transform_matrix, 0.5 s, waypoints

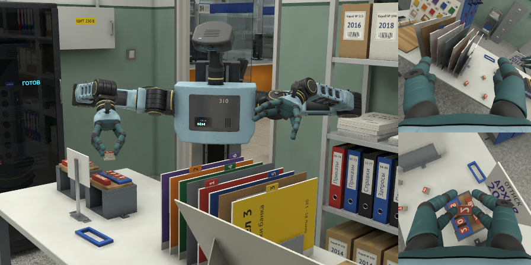R 540 -301 208, 60 22 -77, 34 -94 0, 24, tips 19 -20 131, 19 20 131, -19 21 131, -19 -21 131. L 495 211 297, 80 -46 -38, -35 -88 33, 112, tips 19 66 131, 19 -66 131, -19 -66 131, -19 66 131. Base. Camera 2048 110 596, -97 -8 -21, -9 100 1
right matrix: 0.719 0.345 0.604 0.540 0.267 -0.939 0.218 -0.301 0.642 0.004 -0.767 0.208; gripper: 0.024; thumb: 0.019 -0.020 0.131; index: 0.019 0.020 0.131; middle: -0.019 0.021 0.131; ring: -0.019 -0.021 0.131
left matrix: 0.484 -0.346 0.804 0.495 0.137 -0.877 -0.461 0.211 0.865 0.333 -0.377 0.297; gripper: 0.112; thumb: 0.019 0.066 0.131; index: 0.019 -0.066 0.131; middle: -0.019 -0.066 0.131; ring: -0.019 0.066 0.131
base: 0.000 0.000 0.000

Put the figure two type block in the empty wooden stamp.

right matrix: 0.617 0.557 0.556 0.444 0.415 -0.831 0.371 -0.380 0.669 0.002 -0.744 0.212; middle: -0.019 0.017 0.130; ring: -0.019 -0.017 0.130
left matrix: 0.484 -0.345 0.804 0.495 0.137 -0.878 -0.459 0.211 0.864 0.332 -0.377 0.297
base: 0.000 0.000 0.001
